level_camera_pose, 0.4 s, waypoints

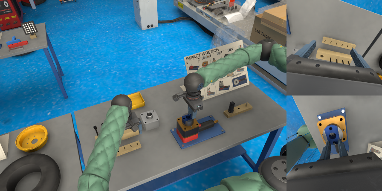R 170 870 798, 1 100 -1, -36 1 93, 23. L -150 864 681, 0 100 0, -92 0 -38, 110. Camera 1035, -6 67 74, 100 9 0
R542718450501600499464501593023 L462716420500600500408500462110

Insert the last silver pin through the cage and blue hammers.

R549713453
